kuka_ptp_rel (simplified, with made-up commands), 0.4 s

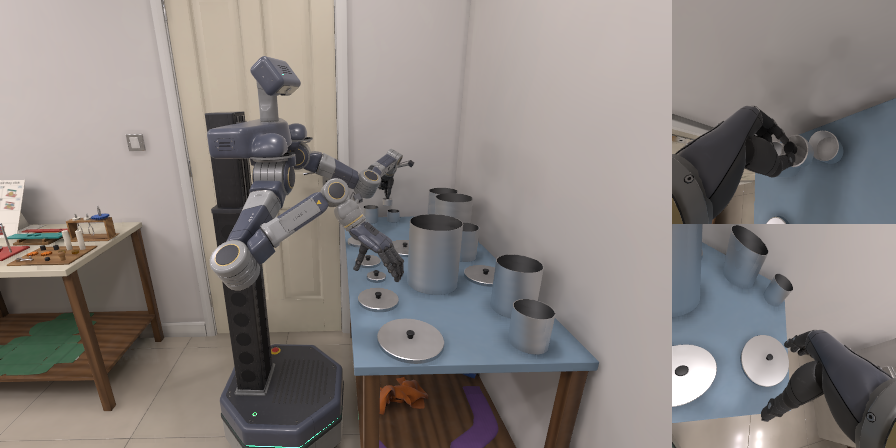R joints 96 59 -82 132 43 -89 43, 373 -341 944, 0 0 -100, 94 -34 0, 96, tips 15 -12 123, 21 106 124, 4 106 125, -13 107 122, -28 104 102. L joints 4 68 66 64 -86 -73 47, 471 590 908, 0 0 -100, 27 -96 0, 6, tips 15 -32 124, 16 -63 125, 7 -44 65, -10 -42 59, -21 -41 53. Torso joints 554. Base. Camera 324 -1205 1378, -6 94 -33, 100 6 -3

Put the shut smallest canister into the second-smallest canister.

R: PTP_REL {A1 0.08, A2 -0.01, A3 0.00, A4 0.01, A5 0.03, A6 0.03, A7 -0.05}
L: PTP_REL {A1 6.39, A2 2.22, A3 -2.20, A4 -13.62, A5 -4.00, A6 -2.91, A7 14.12}
L: GRIP(0.0)
L: SET_thumb({thumb_x 0.1, thumb_y -1.4, thumb_z -0.3})
L: SET_index({index_x -0.1, index_y 1.1, index_z -0.3})
L: SET_middle({middle_x 0.0, middle_y 0.0, middle_z -2.1})
L: SET_ring({ring_x -0.2, ring_y -1.4, ring_z -2.3})
L: SET_little({little_x -0.4, little_y -1.3, little_z -1.0})
